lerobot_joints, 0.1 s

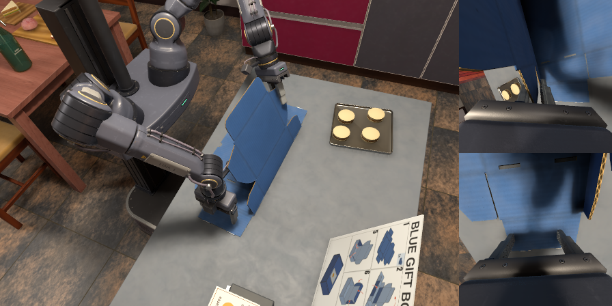R joints 19 51 17 94 -50 46 -60, 502 -240 865, 0 -1 -100, 100 2 0, 89. L joints 28 35 40 112 -72 29 -54, 518 152 995, 44 -22 -87, -81 32 -49, 19. Torso joints 584. Base. Camera 830 -576 1759, -37 48 -79, 86 50 -10
{"right_j1.pos": 18.7, "right_j2.pos": 51.1, "right_j3.pos": 17.4, "right_j4.pos": 93.5, "right_j5.pos": -50.5, "right_j6.pos": 46.0, "right_j7.pos": -60.0, "right_grip.pos": 81, "left_j1.pos": 27.7, "left_j2.pos": 35.4, "left_j3.pos": 39.9, "left_j4.pos": 112.3, "left_j5.pos": -71.7, "left_j6.pos": 29.4, "left_j7.pos": -53.6, "left_grip.pos": 17, "t1.pos": 583.7, "forward.pos": 0.0, "left.pos": 0.0, "turn_left.pos": 0.0}

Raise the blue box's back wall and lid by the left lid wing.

{"right_j1.pos": 18.7, "right_j2.pos": 52.6, "right_j3.pos": 16.4, "right_j4.pos": 93.5, "right_j5.pos": -51.0, "right_j6.pos": 44.3, "right_j7.pos": -58.3, "right_grip.pos": 81, "left_j1.pos": 29.5, "left_j2.pos": 39.9, "left_j3.pos": 44.9, "left_j4.pos": 102.3, "left_j5.pos": -56.4, "left_j6.pos": 39.9, "left_j7.pos": -64.0, "left_grip.pos": 23, "t1.pos": 582.7, "forward.pos": 0.0, "left.pos": 0.1, "turn_left.pos": 0.0}
